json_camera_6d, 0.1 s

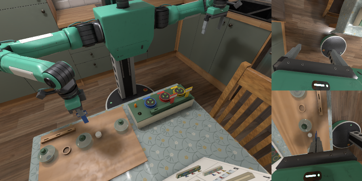R -236 96 593, 6 70 71, -41 -63 66, 2. L 453 -365 817, 7 70 71, -91 34 -25, 110. Camera 635, -6 -70 -71
{"right": {"position": [-0.236, 0.096, 0.593], "rotation": [-0.911, 0.329, -0.249, -0.409, -0.634, 0.657], "gripper": 0.002}, "left": {"position": [0.453, -0.365, 0.817], "rotation": [0.419, 0.624, -0.660, -0.905, 0.343, -0.251], "gripper": 0.110}}

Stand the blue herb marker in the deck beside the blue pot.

{"right": {"position": [-0.186, 0.081, 0.592], "rotation": [-0.911, 0.332, -0.245, -0.408, -0.631, 0.660], "gripper": 0.000}, "left": {"position": [0.453, -0.365, 0.817], "rotation": [0.419, 0.624, -0.660, -0.905, 0.342, -0.252], "gripper": 0.110}}
